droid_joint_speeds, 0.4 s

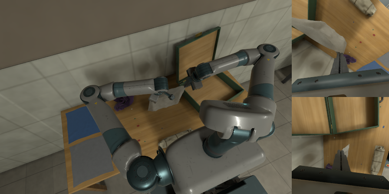R joints 94 52 -94 140 69 -87 5, 505 -222 321, 37 0 -93, -92 10 -37, 2. L joints 87 19 -86 128 68 -101 150, 507 17 321, 37 0 -93, -65 72 -26, 2. Torso joints 844. Base. Camera 5 231 1168, 51 -17 -84, -37 -93 -4

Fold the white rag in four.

[0.06, -0.01, 0.04, -0.16, 0.77, -0.04, -0.26, 0.98, -0.05, 0.00, 0.17, -0.15, 0.68, 0.04, -0.17, 0.98, -0.008, 0.000, 0.000, 0.000]
